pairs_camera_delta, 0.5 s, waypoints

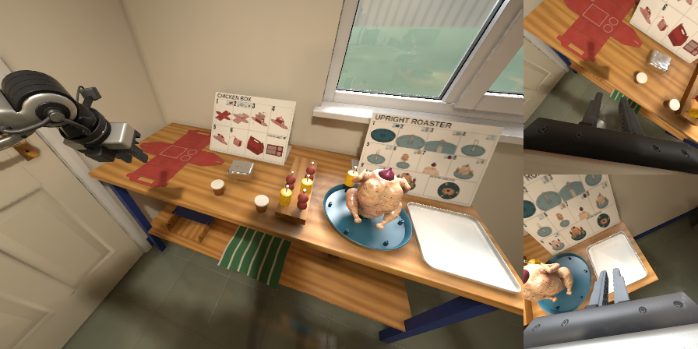R 562 73 346, 33 26 91, 84 36 -41, 10. L -324 -43 463, -1 32 95, 100 -2 2, 30. Base. Head 6 41. Camera 557, 0 -75 -66

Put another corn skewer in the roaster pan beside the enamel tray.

R: position x=+1 y=+0 z=+0 rotation rx=+0.1 ry=-0.2 rz=-0.1 | L: position x=+2 y=-1 z=+2 rotation rx=-0.5 ry=+0.0 rz=+0.0 | base forward=+2 left=+0 turn_left=+1.5
